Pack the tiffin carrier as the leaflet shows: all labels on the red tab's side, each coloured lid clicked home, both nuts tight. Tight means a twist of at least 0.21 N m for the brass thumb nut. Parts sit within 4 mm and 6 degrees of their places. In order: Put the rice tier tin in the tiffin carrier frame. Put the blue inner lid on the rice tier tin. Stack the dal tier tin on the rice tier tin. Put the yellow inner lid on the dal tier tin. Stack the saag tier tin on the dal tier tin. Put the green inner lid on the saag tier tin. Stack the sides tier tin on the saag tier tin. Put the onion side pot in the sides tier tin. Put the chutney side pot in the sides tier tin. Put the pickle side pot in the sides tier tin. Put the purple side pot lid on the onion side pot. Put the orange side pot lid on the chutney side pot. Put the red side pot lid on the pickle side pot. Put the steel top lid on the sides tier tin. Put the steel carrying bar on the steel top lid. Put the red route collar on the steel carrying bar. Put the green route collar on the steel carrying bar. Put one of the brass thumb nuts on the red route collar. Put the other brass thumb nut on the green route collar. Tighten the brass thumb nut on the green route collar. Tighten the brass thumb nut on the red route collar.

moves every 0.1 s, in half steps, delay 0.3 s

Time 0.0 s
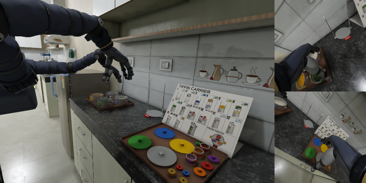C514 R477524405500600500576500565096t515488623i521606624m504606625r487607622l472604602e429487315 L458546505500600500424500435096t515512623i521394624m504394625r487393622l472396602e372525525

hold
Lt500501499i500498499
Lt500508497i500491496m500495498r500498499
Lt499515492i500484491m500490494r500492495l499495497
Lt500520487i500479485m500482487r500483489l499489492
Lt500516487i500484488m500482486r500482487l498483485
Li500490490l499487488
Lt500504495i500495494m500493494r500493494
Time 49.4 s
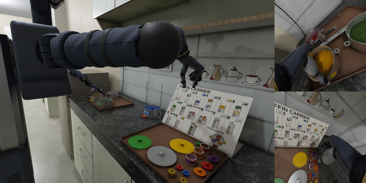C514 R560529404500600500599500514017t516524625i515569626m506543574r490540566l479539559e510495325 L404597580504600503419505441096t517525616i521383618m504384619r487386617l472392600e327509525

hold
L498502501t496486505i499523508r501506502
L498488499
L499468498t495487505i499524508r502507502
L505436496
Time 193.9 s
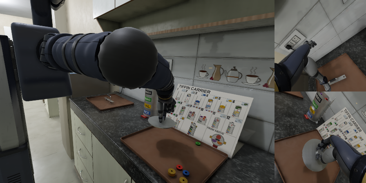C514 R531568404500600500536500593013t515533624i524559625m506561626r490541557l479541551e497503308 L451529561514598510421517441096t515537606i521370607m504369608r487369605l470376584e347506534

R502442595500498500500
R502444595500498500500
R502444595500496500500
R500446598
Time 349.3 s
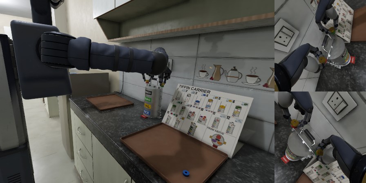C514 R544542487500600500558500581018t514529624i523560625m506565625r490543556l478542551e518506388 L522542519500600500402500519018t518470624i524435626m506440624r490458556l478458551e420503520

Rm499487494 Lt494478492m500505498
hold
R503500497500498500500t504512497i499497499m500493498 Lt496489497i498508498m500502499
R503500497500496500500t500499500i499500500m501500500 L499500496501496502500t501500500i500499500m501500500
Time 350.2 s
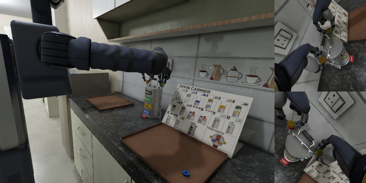C514 R545542487500600500562500579022t513527625i524562625m507566626r490543556l478542551e518506389 L522542519500600500403500524021t518472624i525433626m506439625r490457556l478458551e421504519

R499500498500426500500i500502500m500499500r500499502l500499501 L500500500500426500500m500499500
R501500502500426500500 L501500502499426498500
R501498502501432502500i500501500l500499501 L500500500500434500500t499500500i499500500m500498500r500502503l500501501
R499500502502452501500r500500502l500500502 L500498500500452500500i499501500r500502506l501502505
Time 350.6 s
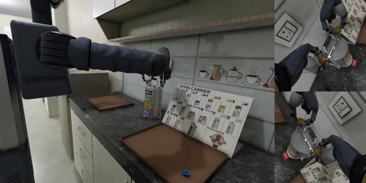C514 R545542486500600499533501595028t514525625i524566625m507570626r490543556l478542551e518507388 L521542518500600500400500491027t517474624i525430626m506435625r490457556l478458551e418500521

R498500501502478499500t501501500i500501500r500500503l501499503 L502498499t498500500m501498501r500501505l500501504
R499500498499494498500r500499504 L500500500500494500500r500500503l500501503
Rr500500504l501499505 Lr500500502l500500502
Lr500500502
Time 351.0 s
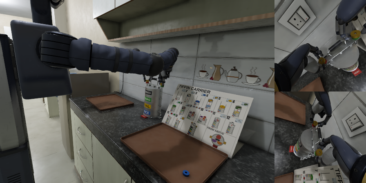C514 R545542487499600500486500599029t514524625i524567625m507569626r490542558l478540552e515508394 L522542518500600500415500447028t517475624i524430626m506433625r490459559l478460553e420498519

R500500500500502500500t500506500i500496500m500494500r500499504l500500504 Lt499495500i499507500m500506500r500500504l501501504
R500500500500504500500e502500499 L500502500500504500500e500492500
R500500500500506500500t500503500i500496500m500494500e502496493 L499500498500508500500t500499500i500507500m500506500e499494502
R500500500500510500500t500500499i500496500m500499499e504492486 L500500500500510500500t501491498i500505498m499503498
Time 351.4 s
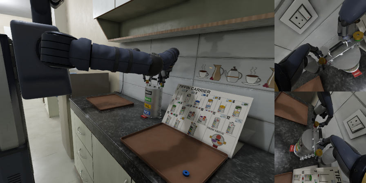C514 R545542487500600500484500599028t515525625i524568625m507569626r490542563l479539557e515508395 L521542518501600500417500445028t515475624i524431626m507432626r490459563l478460556e421497519

R500500500500520500500t501514496i499495499m499493497r500500499l500500499e507496481 L500502500500518500500t502479493i499510496m499508495r500500497l500499498
R499500498500532500500t503527491i498491497m499487494r500500497l500500497 L498500499500532500500t503472490i498512495m499511494l501500497
R499500498500540500500t504531489i498489496m499485494l501500497 L500498500500542500500t502472490r500500497l501500497
R500498500500546500500t504524492i498491497m500488495r500500497 L500498500500546500500t501471488i497515494m500513494r500500497l501499497
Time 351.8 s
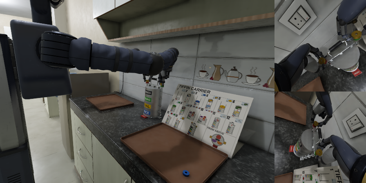C514 R545542487500600500488500599023t515527625i524563625m507565626r490540566l479539559e516507394 L522542518500600500414500449021t515473625i524437626m506437626r490459566l479461560e420497519

R502498501500542500500t507525491i498490496m499487494r500500497l501501498 L500498500500542500500t499471488l501500497
R502498501500534500500t509527490i498489496m499485494l501501498 L502500499499532498500t497472489r500500497l500500498
R500498500500522500500t510528489r500500497l500500498 L502498499499520498500t495473489m500511495r500500497l500500498
Rt511527490m500487495l500500498 L501498498500510500500
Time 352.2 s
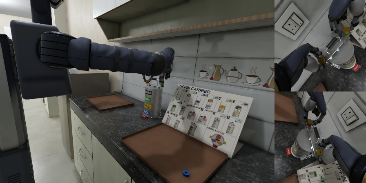C514 R545542487500600500516500599019t511530624i524562625m506564626r490540563l479539556e517507389 L521542518500600500403500474018t519470624i524437625m506438624r490459562l479461556e418499521

Rr500501497l500500498 Lt492474490i498515495m500509496r500499498l500499498
Rt512525491i498490496m499487494l500501498
Rt512523492i498491497m499488495 Lt491475490i498514495m500508496r500499498
Rt512522492m499489495r499501498l500501499
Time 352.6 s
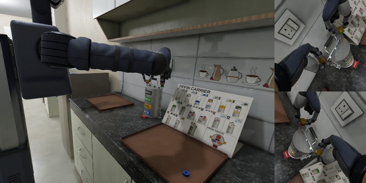C514 R545542487500600500532500595018t510530624i524562625m506564625r491540559l479540554e518506387 L521542518500600500401500489017t522470624i523437625m506439624r490460559l479460553e418501521

R500498500500504500500t512522493l500501499 L499498498500504500500t490476491i499513496m500508497r499499499l500499499
R500498500500516500500t513522493i497492497r499501499 L500498500500518500500t489476491
R498498501500532500500r500502499 L500498500499532498500t489475490r499499499
R498498501500542500500 L500500500499542498500t488476490r500499499l500499500
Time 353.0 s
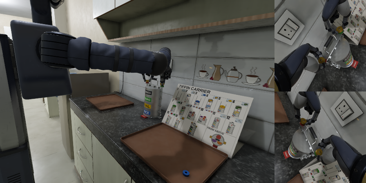C514 R545542487500600500532500595018t511530624i525562625m507563625r490542557l479541552e518506387 L521542518500600500401500490018t521470624i523437625m505439624r490458557l479460552e418501521

R498498501500544500500t513523492i498490497m499490496 L499500498500544500500
R498498501500538500500t513524492m499490496 L501500496500538500500t494478492m501507497
R498498501500526500500t515525491m499489496 L500500494500526500500t498480493m501506497
R499498502500514500500i498489496m500491496 L498500492500514500500
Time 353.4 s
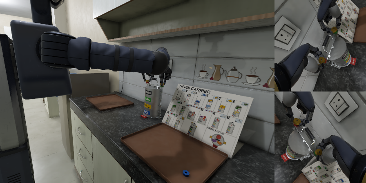C514 R545542486500600500552500585019t511529624i523563625m506563625r490543556l478542551e518505387 L522542519501600500401501513017t512469623i524435626m505439624r490457556l478458551e418502521

Rm500493497 Lt504481494i497517495m500506498
Rt516524492m500495498 Lt507484496m500505499
Lt508485496i498516495m500504499
Rt515523492 Lt508485496i499512496m500502499
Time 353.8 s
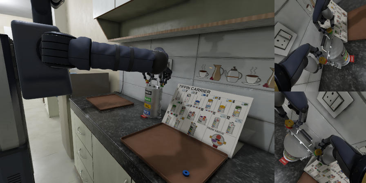C514 R545542486499600500565500576017t510529624i524563625m506560624r490543556l478542551e518505388 L522542519501600500404501527012t505466622i524436626m506442623r490457556l478458551e421504519

Rt515522492 L498500492t509488497i499510497m500500499
Rt512517495i498492497m500496498 Lt506492498i498507498m500499500
Rt504506499i499497499m500499499 Lt502497499i499503499m500501500
Rt500499500i500501500m500501500 L498498492t499500500i500499500m500501500
R496496501t501498500i500502500m500502500 Lt500501500i500498500m500499500e500492500
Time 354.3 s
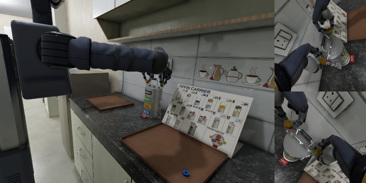C514 R545542486500600500565500576017t510529624i524563625m506560624r490543556l478542551e518505388 L522542519501600500404501528012t507467623i525437626m506442624r490457556l478458551e421504519

Rt502497500i500503500m500503500 Lt500502500i500497500m500497500
Rt502496500i500504500m500504500 L496498495t501503500i500496500m500495500
R496496499t503492500i500508500m500510500r500498504l500498504 L497496497t505511501i500492500m500486501r500502504l501502503
R498484499t503494500i499506500m501511500l500499503 L498484499501500502500t509512501m500484501r500501504l500501503
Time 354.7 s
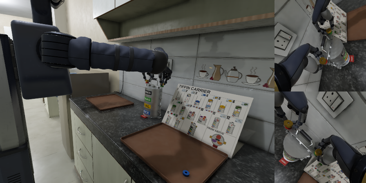C514 R545542487500600500565500576021t509527624i525565625m505562624r490543556l478542551e518505389 L522542519501600500404501528016t506469623i524435626m506442624r490457556l478458551e421503519

R499466498t503497500m501506500r500498507l501498506 L500466500t508508501m500489501r500502507l501502505
R501442498t502500500m501501501r500499504e501466502 L498442501t504501500m500498500l500501503
R502426493i500500501r500500504l501499504e501456502 L492428502t501498500r500500504e502482499
R506430476499502498500t501501500r500500502l500500502 L476428511500494500500m500502500r500500502l500500502
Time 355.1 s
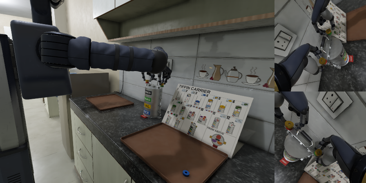C514 R545540487500600500565500576037t512520624i524572625m506572625r490542559l478540554e518504389 L522541518500600500404500528036t510479624i524428626m506428625r490459559l478459553e421502519

R510444454r500500502 L456446521500486500500r500500502e455462533
R517462427500504500500r500500502l500500501 L433462535500478500500i500501499
R522474409501506502500 L416476542498474501500r500500501l501500502
R523482404499506502500r500499501 L412482543498474501500r500500501
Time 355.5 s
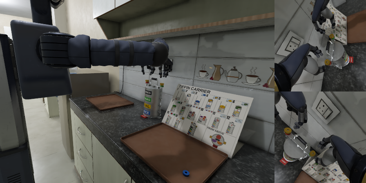C514 R546527485500600500565500576038t514520624i524573626m507573625r490541564l479539559e518497388 L520527519500600500404500527038t514480624i524426626m506426625r490459564l478460557e421498519

R520486415498504501500 L422484541500478500500t501500500
R516490437500504500500 L442490531500484500500
R511494459 L464494519501488502500
R505498482 L484498509
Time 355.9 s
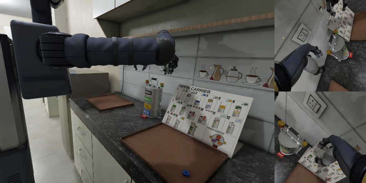C514 R550521467500600500568500573037t515521624i524573626m507573625r490541566l479539559e521496373 L504521527501600500400501509037t514479624i524428625m506427625r490460566l479460559e403493530

R503500495 L495500504
hold
hold
hold
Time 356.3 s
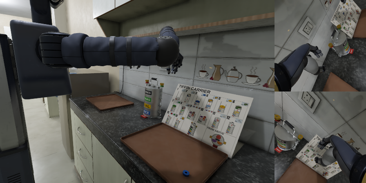C514 R552519457500600500570500572037t515521624i524573626m507573625r490540566l479539559e521496364 L495519532500600500400500500037t515479624i524428625m506427625r490460566l479460559e394493533

hold
hold
R498498499
hold
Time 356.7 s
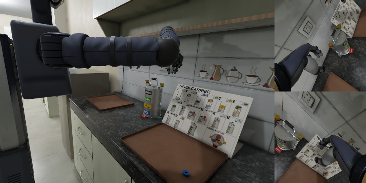C514 R552519457500600500570500572037t515521624i524573626m507573625r490540566l479539559e521496364 L495519532500600500400500500037t515479624i524428625m506427625r490460566l479460559e394493533

hold
R500500500
hold
hold
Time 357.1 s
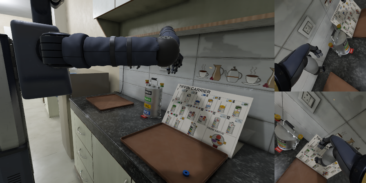C514 R552519457500600500570500572037t515521624i524573626m507573625r490540566l479539559e521496364 L495519532500600500400500500037t515479624i524428625m506427625r490460566l479460559e394493533

hold
hold
hold
hold
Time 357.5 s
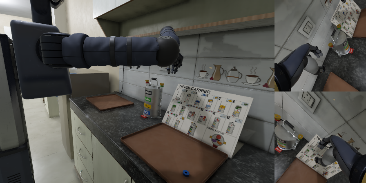C514 R552519457500600500570500572037t515521624i524573626m507573625r490540566l479539559e521496364 L495519532500600500400500500037t515479624i524428625m506427625r490460566l479460559e394493533

hold
hold
hold
hold
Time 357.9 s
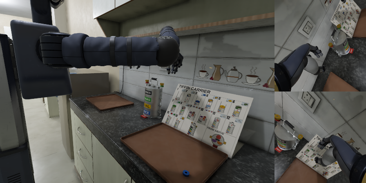C514 R552519457500600500570500572037t515521624i524573626m507573625r490540566l479539559e521496364 L495519532500600500400500500037t515479624i524428625m506427625r490460566l479460559e394493533

done
